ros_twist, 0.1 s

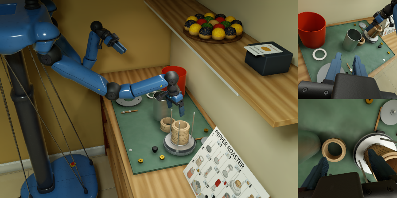R 706 -371 175, 20 6 -98, 35 -94 1, 91. L 502 53 374, 61 -58 -54, -62 -78 13, 28. Base. Camera 157 -1654 1156, 24 80 -55, 96 -28 1

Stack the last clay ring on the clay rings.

right_twist: {linear: {x: -0.044, y: 0.131, z: -0.150}, angular: {x: 0.01, y: 0.04, z: 0.60}}
right_gripper: {position: 0.091}
left_twist: {linear: {x: 0.000, y: 0.000, z: 0.000}, angular: {x: 0.00, y: 0.00, z: 0.00}}
left_gripper: {position: 0.028}
cmd_vel: {linear: {x: 0.000, y: 0.000}, angular: {z: 0.00}}
